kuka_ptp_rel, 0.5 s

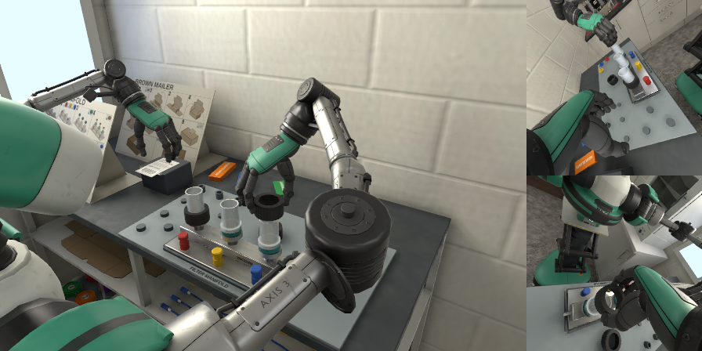R joints 111 21 -84 60 133 -109 -92, 498 -64 186, 0 0 -100, -80 59 0, 53, tips 15 12 124, 21 80 125, 4 79 125, -12 73 122, -28 75 109. L joints 126 61 -104 75 133 -86 -63, 530 316 188, 1 1 -100, -20 98 0, 70, tips 15 -4 125, 21 -89 125, 4 -90 126, -13 -90 122, -27 -90 109. Torso joints 221. Base. Camera -6 -434 564, 71 54 -45, 59 -80 -2

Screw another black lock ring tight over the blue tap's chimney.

R: PTP_REL {A1 -1.09, A2 0.66, A3 -0.20, A4 1.46, A5 -0.89, A6 0.88, A7 -0.10}
R: GRIP(38.1)
L: GRIP(69.7)
